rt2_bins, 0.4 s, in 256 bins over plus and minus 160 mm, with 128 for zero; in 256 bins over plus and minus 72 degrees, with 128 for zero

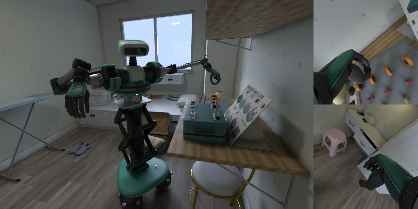R 423 -490 1116, 1 1 -100, 82 -57 0, 42, tips 15 18 125, 21 75 125, 4 76 125, -12 76 122, -28 78 109. L 358 655 1082, 0 0 -100, -85 -52 0, 17, tips 15 -28 124, 24 -60 125, 6 -62 126, -10 -43 56, -22 -42 51. Base. Camera 1103 -626 1336, -75 59 -30, 63 78 -4

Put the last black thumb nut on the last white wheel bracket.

0 128 128 128 128 128 128 143 128 128 128 128 128 128 128 128 128 128 128 128 128 128 128 128 128 151 128 128 128 248 127 132 129 128 127 129 128 127 128 128 128 128 128 128 128 128 128 128
